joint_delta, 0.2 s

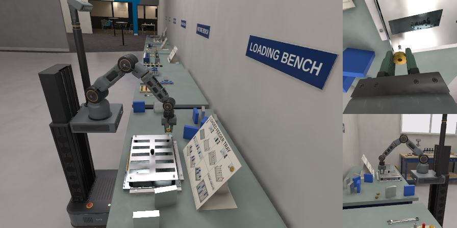R joints 15 41 97 0 41 -107, 529 -125 100, 1 0 -100, -100 -3 -1, 27. Torso joints 589. Base. Camera 456 -1162 779, 7 88 -47, 100 -6 4

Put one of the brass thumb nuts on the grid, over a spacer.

R498514498496488505474 B500500500
